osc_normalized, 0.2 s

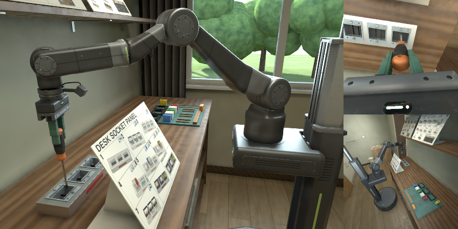R 690 366 234, 0 0 -100, -22 97 0, 31. Base. Camera 216 979 541, 20 -93 -32, -98 -21 0

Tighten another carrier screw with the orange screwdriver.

[0.068, 0.008, 0.005, 0.006, -0.015, 0.646, 0.61, 0.000, 0.000, 0.000]
